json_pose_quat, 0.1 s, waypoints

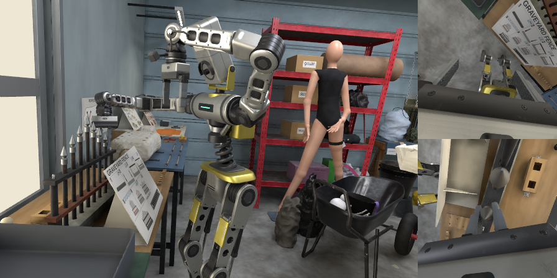R 473 -262 287, 3 33 -94, 99 -11 -1, 20. L 358 188 505, 0 0 -100, 0 -100 0, 110. Base. Camera 733 967 541, -55 -82 -17, -83 55 7
{"right": {"position": [0.473, -0.262, 0.287], "rotation": [0.115, -0.736, -0.656, -0.122], "gripper": 0.020}, "left": {"position": [0.358, 0.188, 0.505], "rotation": [0.000, 1.000, 0.000, 0.000], "gripper": 0.110}, "base": [0.000, 0.000, 0.000]}

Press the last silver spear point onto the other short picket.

{"right": {"position": [0.474, -0.262, 0.288], "rotation": [0.115, -0.733, -0.659, -0.124], "gripper": 0.032}, "left": {"position": [0.358, 0.188, 0.504]}}
